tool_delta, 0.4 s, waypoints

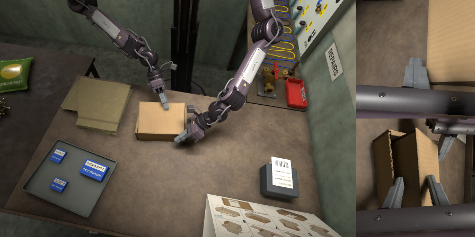R -30 740 476, 34 66 -67, -1 -71 -71, 39. L 22 785 332, -71 64 -29, 1 42 91, 0. Base. Camera 857, 3 87 48, 100 -3 0

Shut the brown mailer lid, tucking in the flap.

R495462510500499501520 L500500500500500501500 B500500500
